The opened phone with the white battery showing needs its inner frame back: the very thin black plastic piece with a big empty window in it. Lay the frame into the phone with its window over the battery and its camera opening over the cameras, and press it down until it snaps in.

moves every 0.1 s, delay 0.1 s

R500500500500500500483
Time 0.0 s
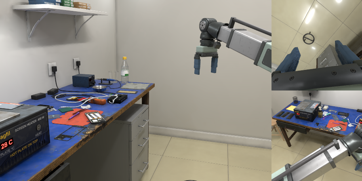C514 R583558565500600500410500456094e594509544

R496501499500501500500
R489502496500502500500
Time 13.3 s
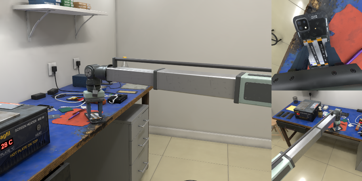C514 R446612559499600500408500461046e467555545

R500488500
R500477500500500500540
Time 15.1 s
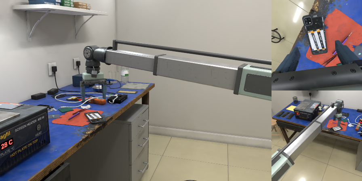C514 R446590559500600500408500461094e467535545

hold
hold
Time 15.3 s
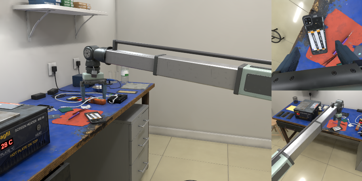C514 R446590559500600500408500461094e467535545

done
